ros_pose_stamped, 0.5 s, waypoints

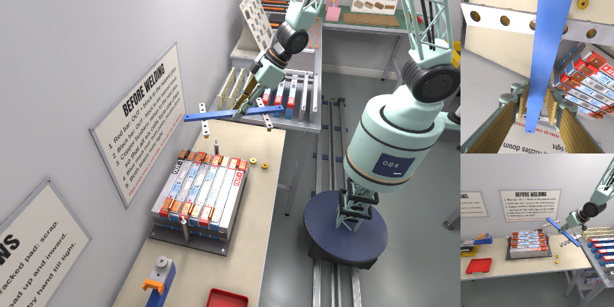R 152 -658 258, 20 -50 -84, 92 39 -1, 31. Camera 1043 -472 904, -70 -17 -70, -24 97 0
pose: {position: {x: 0.1525, y: -0.6581, z: 0.2577}, orientation: {x: 0.528, y: 0.802, z: -0.158, w: 0.230}}
gripper: {position: 0.0313}

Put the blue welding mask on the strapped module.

pose: {position: {x: 0.3157, y: -0.7011, z: 0.2771}, orientation: {x: 0.284, y: 0.913, z: -0.089, w: 0.279}}
gripper: {position: 0.0002}
